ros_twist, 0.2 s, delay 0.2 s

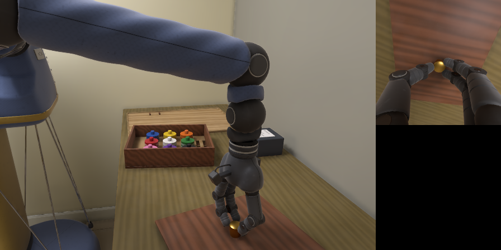R 652 -823 51, 0 -1 -100, -22 98 -1, 19, tips 0 -21 176, 15 21 178, -15 20 178. Base. Camera 386 -1275 475, 29 90 -34, 95 -30 1

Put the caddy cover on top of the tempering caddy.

twist: {linear: {x: 0.000, y: -0.001, z: -0.003}, angular: {x: 0.00, y: 0.00, z: 0.00}}
gripper: {position: 0.004}
thumb: {thumb_x: 0.000, thumb_y: 0.009, thumb_z: -0.004}
index: {index_x: 0.000, index_y: -0.005, index_z: -0.001}
middle: {middle_x: 0.000, middle_y: 0.000, middle_z: 0.000}
cmd_vel: {linear: {x: 0.000, y: 0.000}, angular: {z: 0.00}}
